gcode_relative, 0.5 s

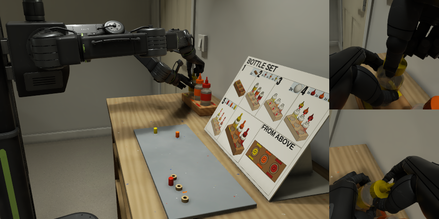R 690 -13 123, -1 0 -100, 97 25 -1, 15, tips 11 21 104, 13 61 105, 5 37 61, -8 34 54, -18 33 49. L 688 -11 80, 75 -33 -57, -40 -91 0, 39, tips 14 -14 104, 20 -65 105, 6 -66 105, -9 -36 47, -18 -35 42. Base. Camera 2 -1088 406, 42 85 -33, 89 -45 0

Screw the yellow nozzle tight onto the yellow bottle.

T1 G91 G1 X0.5 Y0.9 Z-0.1 A-0.3 B-0.2 C-35.9 S0.1
T1 M100 (thumb) 1.1 4.2 -2.3
T1 M100 (index) 0.3 -2.1 -1.2
T1 M100 (middle) 0.0 0.1 -3.3
T1 M100 (ring) 0.1 0.0 -2.9
T1 M100 (little) -0.4 0.3 -2.2
T2 G91 G1 X0.0 Y0.3 Z0.0 A0.0 B0.0 C0.0 S23.6
